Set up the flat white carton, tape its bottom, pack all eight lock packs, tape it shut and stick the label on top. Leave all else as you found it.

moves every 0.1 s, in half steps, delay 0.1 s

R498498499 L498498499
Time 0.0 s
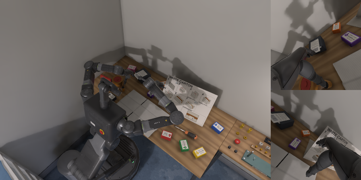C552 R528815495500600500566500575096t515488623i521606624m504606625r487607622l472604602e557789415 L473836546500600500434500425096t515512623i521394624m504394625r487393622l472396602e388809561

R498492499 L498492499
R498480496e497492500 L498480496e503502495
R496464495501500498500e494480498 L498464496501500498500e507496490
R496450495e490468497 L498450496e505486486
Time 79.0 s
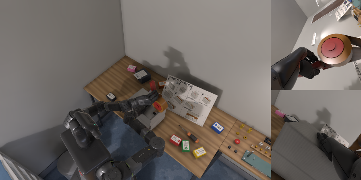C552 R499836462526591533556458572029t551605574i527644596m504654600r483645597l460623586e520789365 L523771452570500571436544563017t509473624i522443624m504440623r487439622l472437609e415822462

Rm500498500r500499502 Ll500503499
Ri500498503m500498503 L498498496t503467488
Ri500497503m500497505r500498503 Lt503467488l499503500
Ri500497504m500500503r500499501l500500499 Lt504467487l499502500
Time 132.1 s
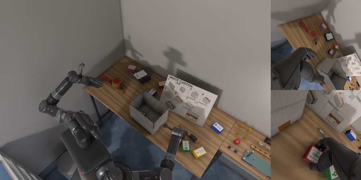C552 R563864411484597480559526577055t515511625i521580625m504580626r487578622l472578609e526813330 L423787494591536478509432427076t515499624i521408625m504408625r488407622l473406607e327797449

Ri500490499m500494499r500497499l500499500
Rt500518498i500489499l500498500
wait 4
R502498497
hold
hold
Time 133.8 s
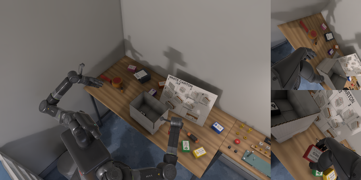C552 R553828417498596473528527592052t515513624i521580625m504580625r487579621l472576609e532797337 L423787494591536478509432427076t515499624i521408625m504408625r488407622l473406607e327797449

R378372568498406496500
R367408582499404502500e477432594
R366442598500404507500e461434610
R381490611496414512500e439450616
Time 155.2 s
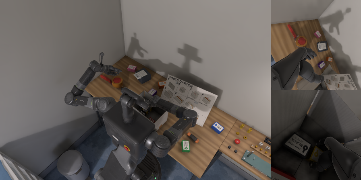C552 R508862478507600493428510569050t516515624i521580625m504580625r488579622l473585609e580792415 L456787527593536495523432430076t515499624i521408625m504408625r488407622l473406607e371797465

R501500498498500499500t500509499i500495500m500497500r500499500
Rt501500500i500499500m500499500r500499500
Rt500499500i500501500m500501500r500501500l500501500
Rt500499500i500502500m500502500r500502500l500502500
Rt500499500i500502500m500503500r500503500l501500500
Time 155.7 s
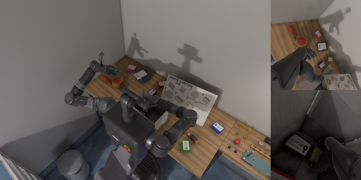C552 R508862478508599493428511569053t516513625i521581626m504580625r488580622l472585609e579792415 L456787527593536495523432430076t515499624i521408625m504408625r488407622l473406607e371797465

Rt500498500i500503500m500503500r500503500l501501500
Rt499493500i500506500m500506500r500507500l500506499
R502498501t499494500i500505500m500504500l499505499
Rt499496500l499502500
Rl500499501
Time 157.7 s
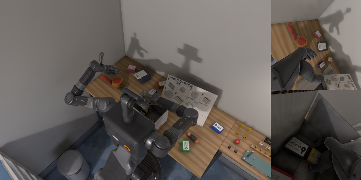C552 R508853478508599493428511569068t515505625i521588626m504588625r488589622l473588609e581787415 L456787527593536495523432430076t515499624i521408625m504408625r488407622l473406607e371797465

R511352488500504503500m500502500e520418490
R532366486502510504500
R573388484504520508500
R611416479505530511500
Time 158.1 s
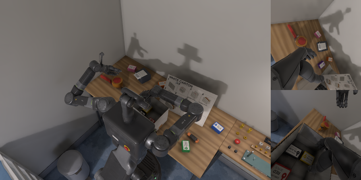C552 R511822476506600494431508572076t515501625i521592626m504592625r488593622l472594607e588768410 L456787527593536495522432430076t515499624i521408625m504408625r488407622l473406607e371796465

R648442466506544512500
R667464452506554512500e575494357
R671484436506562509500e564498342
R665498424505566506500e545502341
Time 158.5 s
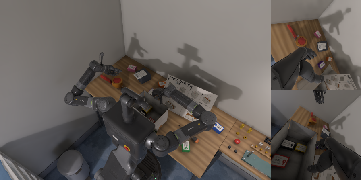C552 R535812470498600498451501587076t515501625i521592626m504592625r488593622l472594607e600767391 L457787527593536495522432430076t515499624i521408625m504408625r488407622l473406607e371797465

R661512416500568503500e529504343
R657530415496568502500e512512359
R657542418492570501500e502512374
R660552425488568499500e495514398
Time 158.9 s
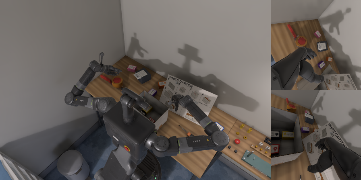C552 R569815453494600501500499600076t515501625i521592626m504592625r488593622l472594607e606769354 L456787527593536495522432430076t515499624i521408625m504408625r488407622l473406607e371797465

R663558437486564500500e492514425
R664562450484560501500e493516455
R668566461483558503500e497512480
R671568470482554504500
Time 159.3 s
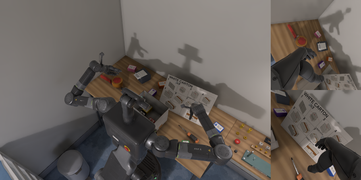C552 R596825442493600496537507593076t515501625i521592626m504592625r488593622l472594607e605771344 L456787527593536495522432430076t515499624i521408625m504408625r488407622l473406607e371796465

R673566481482550504500
R672564490484548506500
R660560499485542507500
R647554504487536508500
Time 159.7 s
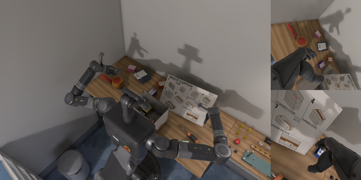C552 R633839437484598487568520570076t515501625i521592626m504592625r488593622l472594607e606775352 L456787527593536495523432430076t515499624i521408625m504408625r488407622l473406607e371797465

R613540507489526505500
R561522504494514501500
hold
hold
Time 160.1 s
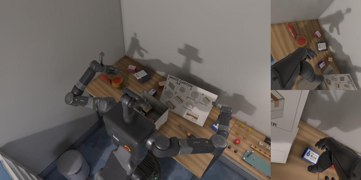C552 R651846437478596484577527557076t515501625i521592626m504592625r488593622l472594607e606778363 L457787527593536495523432430076t515499624i521408625m504408625r488407622l473406607e371797465

R498498503
hold
hold
hold
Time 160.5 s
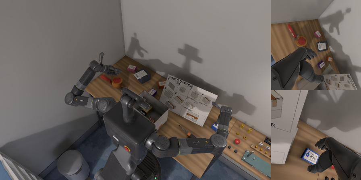C552 R651846438479597484577526558076t515501625i521592626m504592625r488593622l472594607e606778363 L456787527593536495523432430076t515499624i521408625m504408625r488407622l473406607e371797465

hold
hold
R499498502
hold
hold
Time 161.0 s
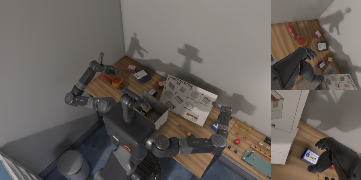C552 R651846438479597484577526558076t515501625i521592626m504592625r488593622l472594607e606778363 L457787527593536495523432430076t515499624i521408625m504408625r488407622l473406607e371797465

hold
R496520499500498500500e498502499
R491542499500496500500e499510504
R490560497500496500500
R494564498t500502500i500498500m500497500r500498500l500497501
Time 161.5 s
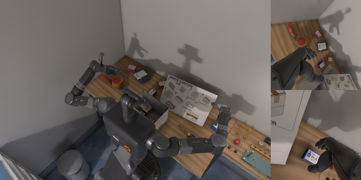C552 R650851438480596484576526559076t515501625i521592626m504592625r488593622l472594607e606780364 L456787527593536495523432430076t515499624i521408625m504408625r488407622l473406607e371797465

R498564499i500499500m500499500r500497500
R500560500t500508500i500496500m500498500
R500540500t500501500i501500500
Rt500506500i500496500m500497500
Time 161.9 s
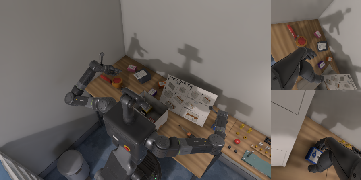C552 R649863438480596484576526560069t515506625i521590626m504590625r488590622l472591608e605786366 L457787527593536495523432430076t515499624i521408625m504408625r488407622l473406607e371797465

Rt500498500i500499500m500499500
Rt500501500i500498500m500498500r500498500l500495501
Rt500503500i500496500m500495500r500496500l500493501
R501498498500498500500r500496500l500493500
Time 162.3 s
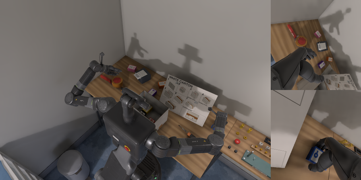C552 R649864438480597484576526559067t515506625i521588626m504589625r488590622l472590609e605786366 L457787527593536495523432430076t515499624i521408625m504408625r488407622l473406607e371797465

Ri500496500m500495500r500495500l500496500
Rt500504500i500495500m500495500r500495500l500495500
R500500500m500495500r500495500l500495500
Rt500504500i500495500m500495500r500495500l500495500
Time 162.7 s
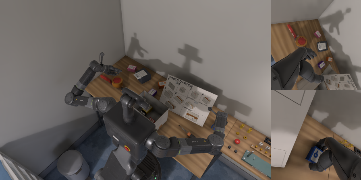C552 R649864438480597484576526560056t515511625i521582626m504582625r488583622l472580609e605786366 L457787527593536495523432430076t515499624i521408625m504408625r488407622l473406607e371797465

Rt500503500i500499500m500499500r500495500l500499500
Rt500510499i500496499m500499499
Rt501517498i500493499m500497499
Rt501518497i500492499m500496499
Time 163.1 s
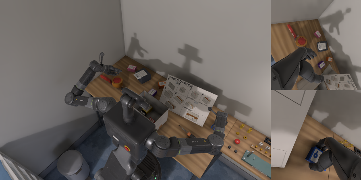C552 R649864438480597484576526560055t515511625i521581625m504581625r488579622l472578609e605786366 L457787527593536495523432430076t515499624i521408625m504408625r488407622l473406607e371797465

Rt500518497i500490499m500493499r500497499l500499500
Rt500517498i500489499l500498500
hold
hold
R487450501500498500500
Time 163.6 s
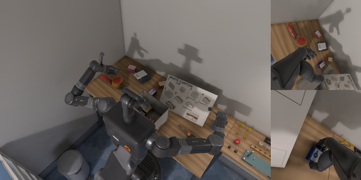C552 R649864438480597484576526560052t516513624i521580625m504580625r488579621l472576609e605786366 L457787527593536495523432430076t515499624i521408625m504408625r488407622l473406607e371797465

R469400502500494500500
R435366508501488498500e510434445
R402376506501480498500e507438449
R370384513501472498500
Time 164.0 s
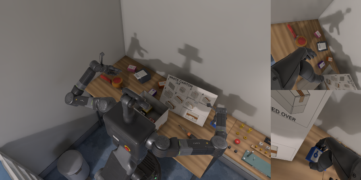C552 R638844439482597483571525566052t516513624i521580625m504580625r488579621l472576609e606776357 L457787527593536495523432430076t515499624i521408625m504408625r488407622l473406607e371797465

R354392516500466497500
R343400520500462497500
R338406524500458500500e500464503
R333412528500454500500t499518497i499490499e500462527
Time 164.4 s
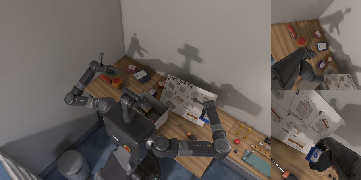C552 R609824443489597480554522581052t516513624i521580625m504580625r488579621l472576609e606769353 L456787527593536495523432430076t515499624i521408625m504408625r488407622l473406607e371797465

R331418529500450500500e499460546
R326428533500444500500e499464560
R324438536499436502500e495466583
R322452540499430502500e487474601
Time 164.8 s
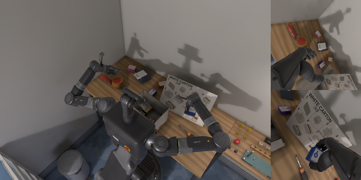C552 R581812448496598478527522594052t515513624i521580625m504580625r487579621l472576609e606763360 L456787527593536495523432430076t515499624i521408625m504408625r488407622l473406607e371796465

R320464541499422502500e478480617
R318482542498414503500e468488630
R319500540496406502500e457496636
R322520535494400501500e439510643
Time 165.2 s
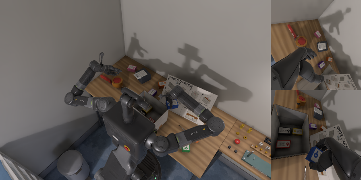C552 R547806456508597478477524594052t515513624i521580625m504580625r487579621l472576609e602759381 L456787527593536495523432430076t515499624i521408625m504408625r488407622l473406607e371796465

R334530529494400501500
R392522516496432502500
R454512506
hold
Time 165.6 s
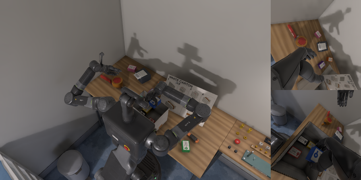C552 R520811461520596481431527567052t515513624i521580625m504580625r487579621l472576609e591761406 L456788528593536495523432430076t515499624i521408625m504408625r488407622l473406607e371796464

hold
hold
hold
R504550498
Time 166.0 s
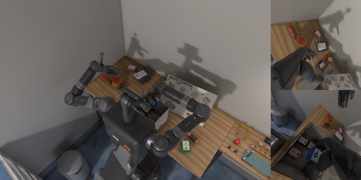C552 R520811461519597482431526567052t515513624i521580625m504580625r487579621l472576609e591762406 L457787527593536495523432430076t515499624i521408625m504408625r488407622l473406607e371796464

R509600494
R514630490500502500500
R516620494
R516606494e503556490
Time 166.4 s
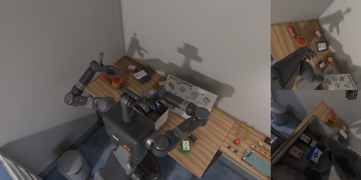C552 R522832460519597482431526568052t515513624i521580625m504580625r487579621l472576609e592774404 L456787527593536495523432430076t515499624i521408625m504408625r488407622l473406607e371796464

R518590496e500546490
R517578497e500540490
R516574499e500538490
R516572499t499517498i500490499
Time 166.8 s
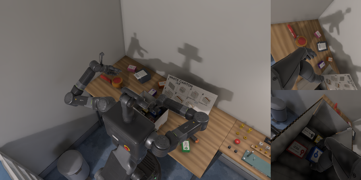C552 R525848459519597482431526568052t515513624i521580625m504580625r487579621l472576609e592783402 L456787527593536495523432430076t515499624i521408625m504408625r488407622l473406607e371796464

R513568499
R508560499
R504550498
R503530500
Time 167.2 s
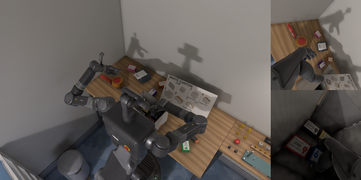C552 R526859459519597482431526568052t515513624i521580625m504580625r487579621l472576609e591788401 L456787527593536495523432430076t515499624i521408625m504408625r488407622l473406607e371796464

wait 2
R501500498
hold
Rt500509500i500495500m500497500r500499500
Rt501500500i500500501m500499500r500500501
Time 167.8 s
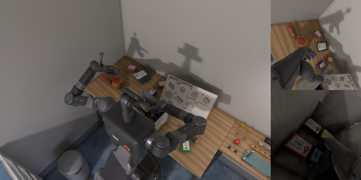C552 R526862459519597482431526568053t514513624i521580625m504580625r487579621l472576609e591791401 L456787527593536495523432430076t515499624i521408625m504408625r488407622l473406607e371796464

Rt500499500i500501500m500501500r500501500l500501500
Rt500499500i500502500m500502500r500502500l500502500
Rt500499500m500503500r500503499l500503500
Rt500498500i500503500m500503500r500503500l500504500
Rt500495500i500505500m500505500r500507500l500510500
Rt500496500l500510500
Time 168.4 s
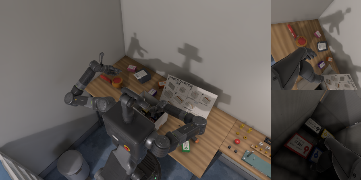C552 R526862459519597482431526568059t515510624i521583626m504583625r487582621l472580609e591791401 L456787527593536495523432430076t515499624i521408625m504408625r488407622l473406607e371796464

hold
Rr500501500
Rl501500500
hold
Rt500501500
hold
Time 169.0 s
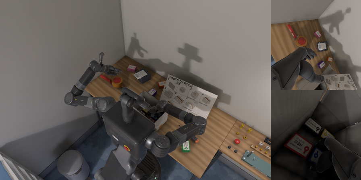C552 R526862459519597482431526568066t515506624i521587626m504587625r487588622l473590609e591791401 L456787527593536495523432430076t515499624i521408625m504408625r488407622l473406607e371796464

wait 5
R501446498
R497394498t500497500i500503500m500503500r500503500l500503499
R492354501t500495500i500505500m500505500r500505500l500505498e512416511
R488348496i500505500e509410511
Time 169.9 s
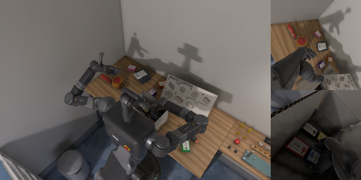C552 R526850459519597482431526568069t515505624i521589626m503589625r487590622l473591609e592786401 L456787527593536495522432430076t515499624i521408625m504408625r488407622l473406607e371796464

R494348488499498502500
R507358473497494505500
R533374450497486508500
R560396427497478510500
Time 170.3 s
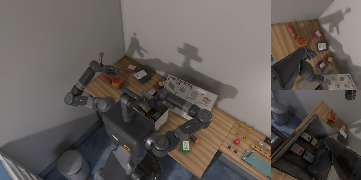C552 R526819455517597483428524565076t515502624i521592626m503592625r487593622l473592608e596768398 L456787527593536495522432430076t515499624i521408625m504408625r488407622l473406607e371796464

R591434403495470514500
R614472389494464518500e549516348
R624514385494462518500
R625542388494464518500
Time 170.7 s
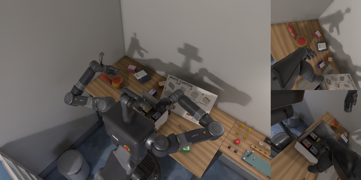C552 R546811436511598484414517547076t515501624i521592626m503592625r487593622l473592608e605769371 L457787527593536495522432430076t515499624i521408625m504408625r488407622l473406607e371795464

R617570395493464517500
R611586400494466515500
R605600401494466515500
R598608401497468515500
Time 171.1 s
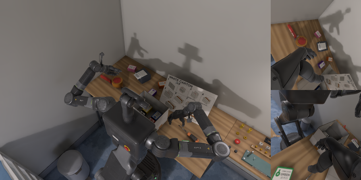C552 R567826416504598483404509526076t515501624i521592626m503592625r487593622l473592608e605778346 L456787527593536495522432430076t515499624i521408625m504408625r488407622l473406607e371796464

R591612400497470515500e483524431
R580608405496472512500e486516448
R551572436497482508500
R523532472498492503500
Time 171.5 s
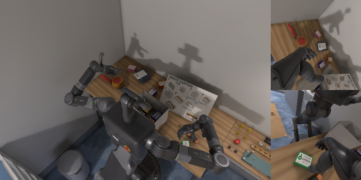C552 R581845399498598482400500508076t515501624i521592626m503592625r487593622l473592608e602782335 L456787527593536495523432430076t515499624i521408625m504408625r488407622l473406607e371796464

hold
hold
hold
hold
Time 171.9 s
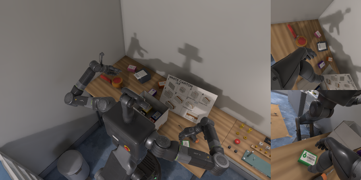C552 R581846398498598481400500508076t515501624i521592626m503592625r487593622l473592608e602782335 L456787527593536495523432430076t515499624i521408625m504408625r488407622l473406607e371796464

hold
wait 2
R502540501
R501580498t500503500i500499500m501498500r500497500l499499500
R500598497i500500499m501499500
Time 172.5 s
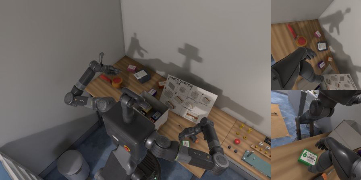C552 R581853398498598481400500508075t515502624i521592626m504591625r487592622l473592608e602785337 L456787527593536495523432430076t515499624i521408625m504408625r488407622l473406607e371796464

R501580498t501508500i500497500m500498500
R501550498t500501500
hold
hold
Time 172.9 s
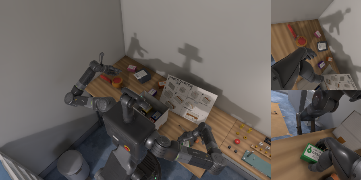C552 R581864398498598481400500508069t515506624i521590626m504590625r487590622l473588609e601789339 L456787527593536495523432430076t515499624i521408625m504408625r488407622l473406607e371796464

Rt500503500i500498500m500497500r500497500l499500500
Rt500504500i500496500m500495500r500495500l500498500
Rt500504500m500495500r500495500l500498500
Rt500504500i500496500m500495500r500495500l500500499
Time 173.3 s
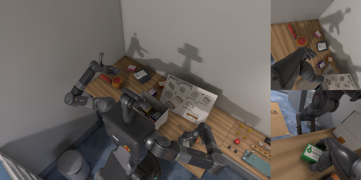C552 R581864398499598481400500508063t515508624i521586626m504585625r487586622l473583611e601789338 L456787527593536495523432430076t515499624i521408625m504408625r488407622l473406607e371796464

Rt500504500i500496500m500495500r500495500l499503498
Rt500504500i500496500m500495500r500495500l499504498
R502500501t500504500i500496500m500495500r500495500l499508498
Rt500504500i500495500m500495500r500495500
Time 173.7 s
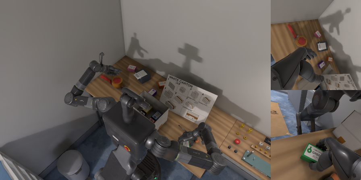C552 R581864398499598481400500508055t515512624i521582626m504580625r487580622l474583611e601789338 L456787527593536495523432430076t515499624i521408625m504408625r488407622l473406607e371796464

Rt500499500i500495500m500501500r500499500
Ri500495500m500501500r500501500
Rt500505500i500499500m500498500r500499500
Rt500514499i500496499m500495499
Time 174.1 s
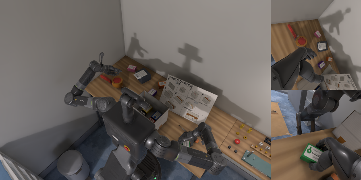C552 R581864398499598481400500508053t515511625i521578626m504579625r487579622l473590609e601789339 L456787527593536495523432430076t515499624i521408625m504408625r488407622l473406607e371796464

Rt501520498i500493499m500494499r500498500
Ri500492499r500497500
Rt501518497i500490499m500494499
hold
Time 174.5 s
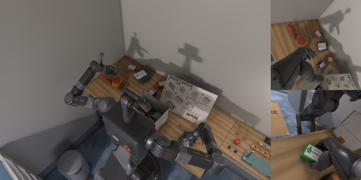C552 R581864398499598481400500508050t516514625i521578625m504578625r487578622l473590609e601789339 L456787527593536495523432430076t515499624i521408625m504408625r488407622l473406607e371796464

hold
R490448507500502500500r500497499
R477396518501504498500e507458487
R454364533504508498500
